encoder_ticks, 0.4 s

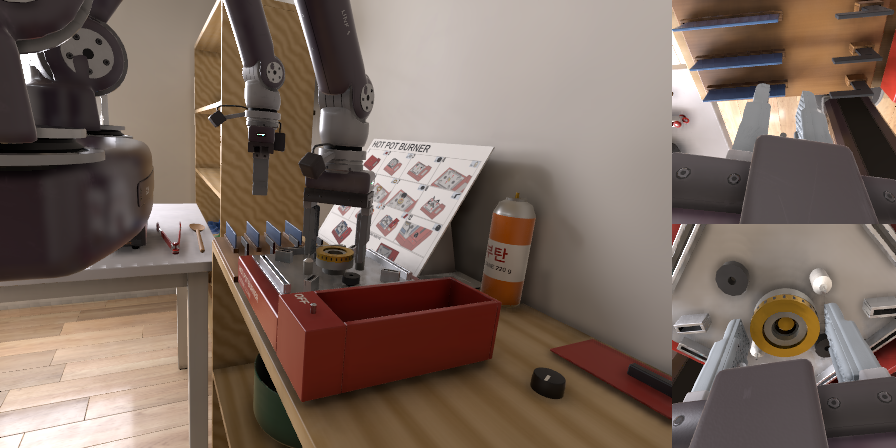R joints -32 24 43 80 0 34 -18, 404 28 94, 0 0 -100, 77 -64 0, 69. L joints 20 18 17 121 0 24 -36, 351 297 149, -1 0 -100, -27 -96 1, 26. Torso joints 723. Base. Camera 158 -492 262, 41 88 -22, 91 -41 7
1683,2318,2533,2953,2052,2433,1841,69,2280,2257,2236,3429,2050,2321,1638,26,723,0,0,2048

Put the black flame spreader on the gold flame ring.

1684,2304,2526,2960,2052,2446,1840,69,2280,2256,2236,3430,2050,2321,1638,26,723,0,0,2048
